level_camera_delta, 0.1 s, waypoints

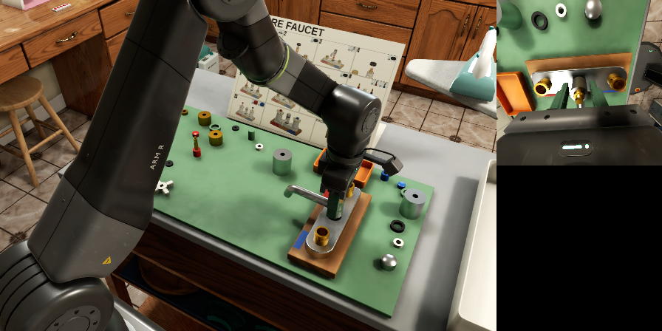R 178 628 592, 1 100 0, -47 0 -88, 40. Base. Camera 715, 0 66 75, 100 0 0

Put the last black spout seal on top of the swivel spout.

R510440500500499500504 B500500500
